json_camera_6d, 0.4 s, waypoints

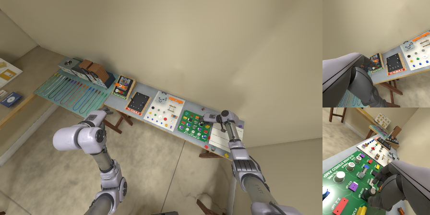R 353 126 897, -6 41 91, -90 -41 13, 33, tips 14 23 125, 23 71 125, 5 70 126, -11 40 65, -27 38 58. L -290 81 579, -7 38 92, -5 92 -38, 96, tips 15 12 123, 26 -105 124, 5 -106 125, -16 -106 122, -40 -102 103. Base. Head -6 64. Camera 930, 0 -43 -90
{"right": {"position": [0.353, 0.126, 0.897], "rotation": [-0.422, 0.815, -0.397, -0.905, -0.406, 0.128], "gripper": 0.033, "thumb": [0.014, 0.023, 0.125], "index": [0.023, 0.071, 0.125], "middle": [0.005, 0.070, 0.126], "ring": [-0.011, 0.040, 0.065], "little": [-0.027, 0.038, 0.058]}, "left": {"position": [-0.290, 0.081, 0.579], "rotation": [0.996, 0.076, 0.042, -0.055, 0.922, -0.383], "gripper": 0.096, "thumb": [0.015, 0.012, 0.123], "index": [0.026, -0.105, 0.124], "middle": [0.005, -0.106, 0.125], "ring": [-0.016, -0.106, 0.122], "little": [-0.040, -0.102, 0.103]}, "base": [0.000, 0.000, 0.000], "head": [-0.099, 1.122]}

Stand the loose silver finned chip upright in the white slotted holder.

{"right": {"position": [0.345, 0.116, 0.854], "rotation": [-0.408, 0.809, -0.423, -0.911, -0.394, 0.123], "gripper": 0.032, "thumb": [0.015, 0.024, 0.125], "index": [0.023, 0.071, 0.125], "middle": [0.005, 0.071, 0.126], "ring": [-0.011, 0.040, 0.065], "little": [-0.027, 0.038, 0.059]}, "left": {"position": [-0.290, 0.081, 0.579], "rotation": [0.996, 0.076, 0.042, -0.055, 0.922, -0.383], "gripper": 0.096, "thumb": [0.015, 0.012, 0.123], "index": [0.026, -0.105, 0.124], "middle": [0.005, -0.106, 0.125], "ring": [-0.016, -0.106, 0.122], "little": [-0.040, -0.102, 0.103]}, "base": [0.000, 0.000, 0.000], "head": [-0.099, 1.122]}
